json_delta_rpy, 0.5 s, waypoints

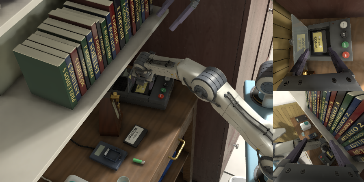R 673 -138 505, 63 44 -64, 57 -82 0, 80. L 796 -221 95, 16 -39 -91, -97 12 -23, 67. Camera 545 859 1257, 17 -66 -74, -98 -17 -8

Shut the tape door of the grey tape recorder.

{"right": {"position": {"x": -0.2, "y": -0.1, "z": 0.1}}, "left": {"position": {"x": 21.8, "y": -7.0, "z": 79.5}, "rotation": {"roll": -1.3, "pitch": -28.8, "yaw": 0.8}, "grip": 0.00}}
